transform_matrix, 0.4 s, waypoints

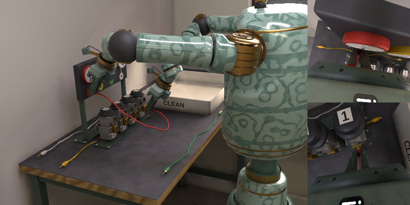R 490 -68 72, 51 -2 -86, -4 -100 0, 12. L 603 165 204, 51 0 -86, -1 -100 -1, 11. Camera -200 1231 628, 43 -83 -34, -89 -45 -4
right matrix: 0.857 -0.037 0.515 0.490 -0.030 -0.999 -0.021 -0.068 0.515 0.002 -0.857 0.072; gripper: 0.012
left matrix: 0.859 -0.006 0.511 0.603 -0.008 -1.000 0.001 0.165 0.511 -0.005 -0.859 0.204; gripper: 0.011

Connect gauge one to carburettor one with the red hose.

right matrix: 0.853 -0.044 0.521 0.491 -0.037 -0.999 -0.024 -0.068 0.521 0.001 -0.853 0.072; gripper: 0.046
left matrix: 0.855 -0.007 0.518 0.606 -0.009 -1.000 0.001 0.165 0.518 -0.006 -0.855 0.204; gripper: 0.046
